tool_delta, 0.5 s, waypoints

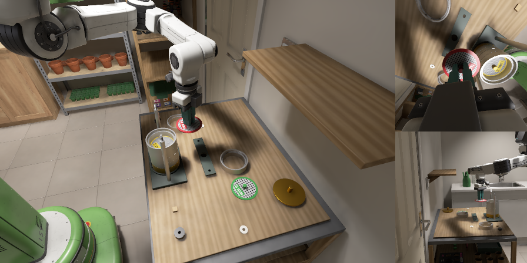R -39 466 572, 0 100 0, -59 0 -81, 12. Base. Camera 658, -1 67 74, 100 2 0

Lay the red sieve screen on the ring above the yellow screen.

R459592494500500499488 B500500500
